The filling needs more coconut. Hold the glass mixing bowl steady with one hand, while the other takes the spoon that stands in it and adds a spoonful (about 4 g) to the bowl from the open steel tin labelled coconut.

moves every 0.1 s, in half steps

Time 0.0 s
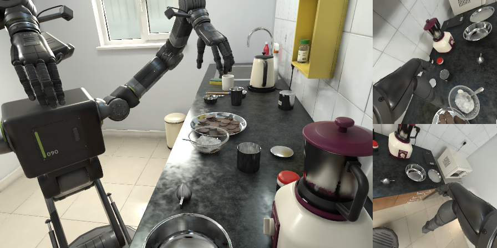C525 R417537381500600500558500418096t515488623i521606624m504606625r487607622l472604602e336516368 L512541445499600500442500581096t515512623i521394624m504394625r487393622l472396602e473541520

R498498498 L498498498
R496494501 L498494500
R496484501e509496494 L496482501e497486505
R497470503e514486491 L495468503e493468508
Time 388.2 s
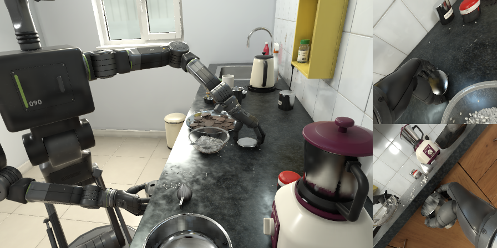C525 R461639414583509555555500416068t515506624i520588625m504589625r487589621l472589609e332620408 L549620457504600497409504542072t515498624i522411625m504411625r487418621l472416609e481542527

L495486503500502500500
L486488511500506500500
L481494516500508498500
L474496522500510498500
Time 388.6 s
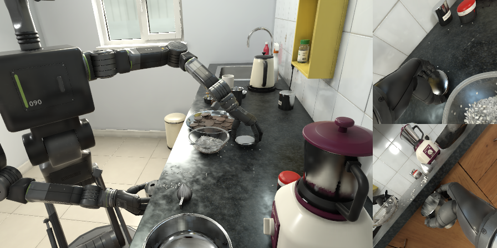C525 R461639414583509555555500416068t515506624i520588625m504589625r487589621l472589609e332620408 L546619460504600497411505545072t515498624i522411625m504411625r487418621l472416609e479542531

L473498524502510500500
L474498522502510500500
L478498519500508500500
L486498511
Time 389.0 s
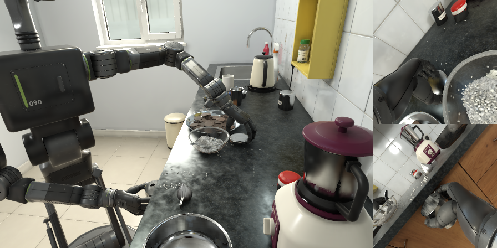C525 R461639414583509555555500416068t515506624i520588625m504589625r487589621l472589609e332620408 L542619464504600497414505551072t515498624i522411625m504411625r487418621l472416609e475542537

hold
hold
hold
hold
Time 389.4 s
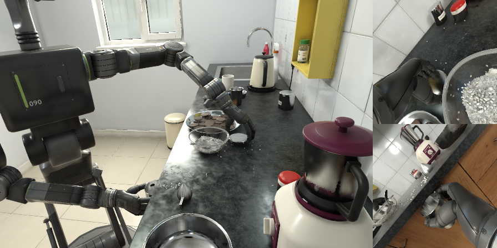C525 R461639414583509555555500416068t515506624i520588625m504589625r487589621l472589609e332620408 L541619465504600497414505551072t515498624i522411625m504411625r487418621l472416609e474542537

hold
hold
L501504496
L505510495502496502500
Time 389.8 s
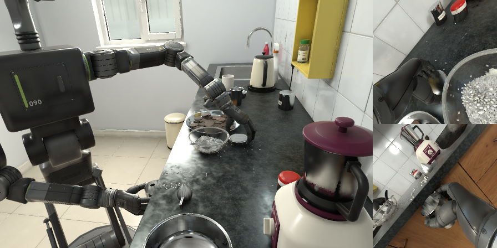C525 R461638414583509555555500416068t515506624i520588625m504589625r487589621l472589609e332620408 L541620465504600497414505551072t515498624i522411625m504411625r487418621l472416609e475542537

L505508493502492502500
L508502490500490500500
L517498482500490500500
L527498472500490500500
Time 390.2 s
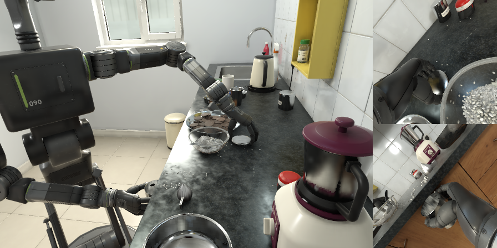C525 R461638414583509555555500416068t515506624i520588625m504589625r487589621l472589609e332620408 L544620462503600498411504544072t515498624i522411625m504411625r487418621l472416609e477542534

L533498464
L533498466500496500500
L529498473
L518496482
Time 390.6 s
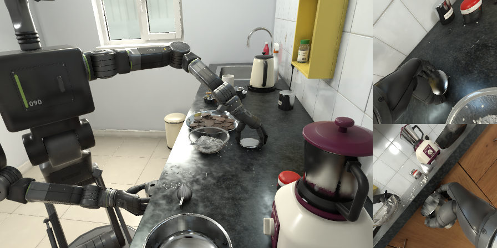C525 R461639414583509555555500416068t515506624i520588625m504589625r487589621l472589609e332620408 L551621456503600498409504542072t515498624i522411625m504411625r487418621l472416609e482542525

L505490493
L492486502500502498500
L484488510500506498500
L476494513500508500500
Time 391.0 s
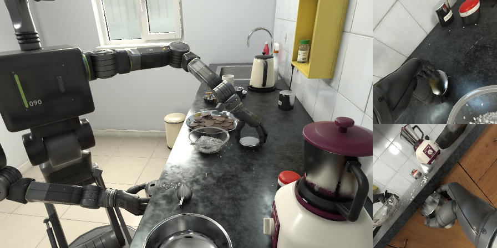C525 R461639414583509555555500416068t515506624i520588625m504589625r487589621l472589609e332620408 L550619457504600497411504545072t515498624i522411625m504411625r487418621l472416609e482542526

L471496519500512500500
L467498519500514500500
L469498519500514500500
L474498514500512500500
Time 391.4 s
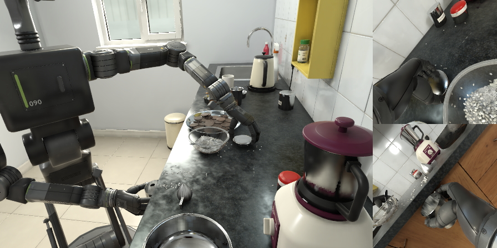C525 R461639414583509555555500416068t515506624i520588625m504589625r487589621l472589609e332620408 L544619461503600497415505553072t515498624i522411625m504411625r487418621l472416609e478541533

L485504505
L495510497500498502500
L502510491500492502500
L507502486500488500500
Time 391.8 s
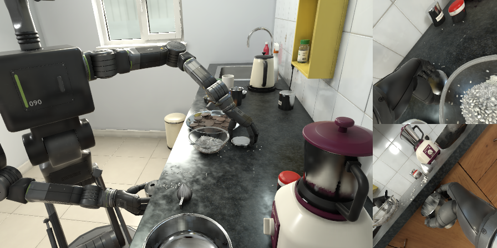C525 R461639414583509555555500416068t515506624i520588625m504589625r487589621l472589609e332620408 L543621461503600497414504551072t515498624i522411625m504411625r487418621l472416609e478542533

L515498474500482500500
L522496462500480500500
L527498453500478500500
Re504500501 L529498453500476500500e530492442
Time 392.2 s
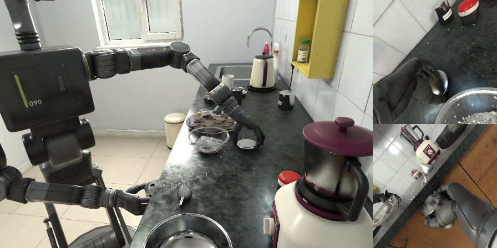C525 R461639414583509555555500416068t515506624i520588625m504589625r487589621l472589609e332620408 L548621453503600497408504538072t515498624i522411625m504411625r487418621l472416609e482542526

L529498453500478500500
L527494457500480498500
L519500465500482500500
L515496474500484500500
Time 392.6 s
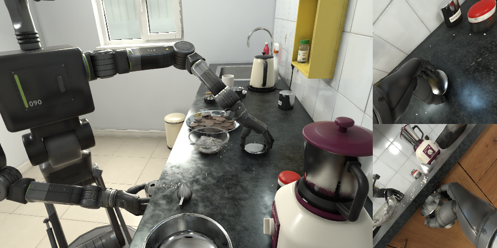C525 R461639414583509555555500416068t515506624i520588625m504589625r487589621l472589609e332620408 L554620445503600497403503524072t515498624i522411625m504411625r487418621l472416609e488540514

L510490490500486500500
L508486507500486500500
L516488525500488500500
L526494543500488502500
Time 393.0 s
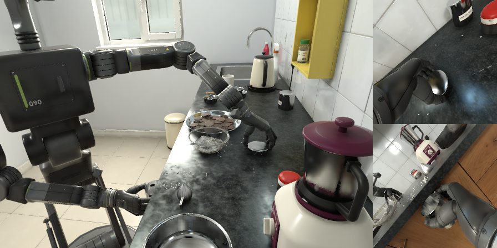C525 R461639414583509555555500416068t515506624i520588625m504589625r487589621l472589609e332620408 L557619448503600498401503515072t515498624i522411625m504411625r487418621l472416609e488540512

L537496557500488502500
L543496566500488502500
L546496568500488502500
L545496566500490502500
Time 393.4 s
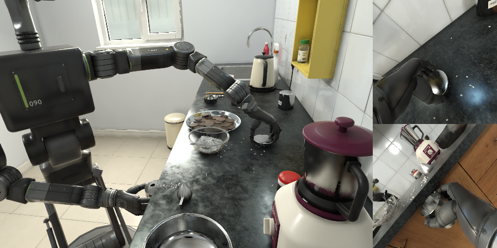C525 R461639414583509555555500416068t515506624i520588625m504589625r487589621l472589609e332620408 L566619461501600498400501506072t515498624i522411625m504411625r487418621l472416609e487541514

L540496561500490502500
L532498550500490502500
L519498529
hold
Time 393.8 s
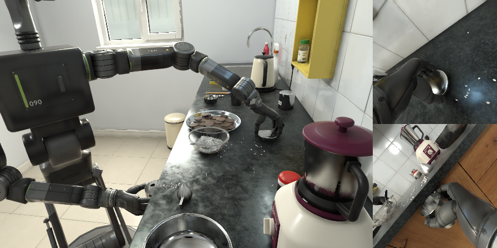C525 R461639414583509555555500416068t515506624i520588625m504589625r487589621l472589609e332620408 L572619470499600498400499501072t515498624i522411625m504411625r487418621l472416609e487541515

hold
hold
hold
L493502495500498500500
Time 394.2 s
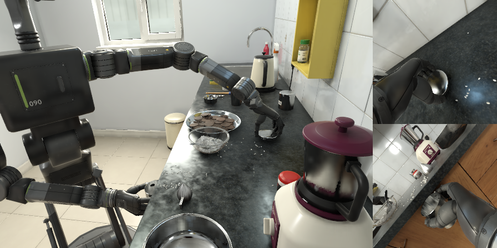C525 R461639414583509555555500416068t515506624i520588625m504589625r487589621l472589609e332620408 L572619470500600498400500501072t515498624i522411625m504411625r487418621l472416609e487541514

L490508492
L484506485500498500500
L476502475
L463498461
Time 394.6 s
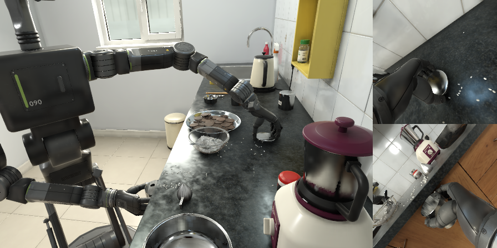C525 R461639414583509555555500416068t515506624i520588625m504589625r487589621l472589609e332620408 L568621466500600498400500500072t515498624i522411625m504411625r487418621l472416609e487542514

L452496449e503492497
L447496444
L446496442
L446498442
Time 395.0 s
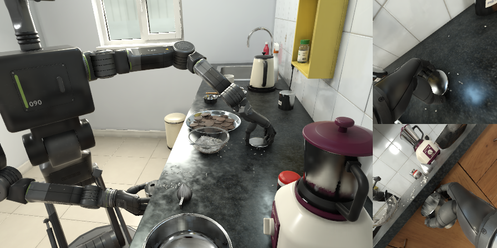C525 R461639414583509555555500416068t515506624i520588625m504589625r487589621l472589609e332620408 L559620456500600498400500499072t515498624i522411625m504411625r487418621l472416609e488540514

L449498444
L460498456
L473496469
L488492484
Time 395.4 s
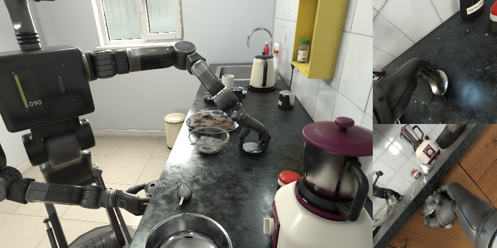C525 R461639414583509555555500416068t515506624i520588625m504589625r487589621l472589609e332620408 L551620446500600498400500500072t515498624i522411625m504411625r487418621l472416609e489540511

L505486497
L536488504
L563492507502500500500
L575498506502500502500
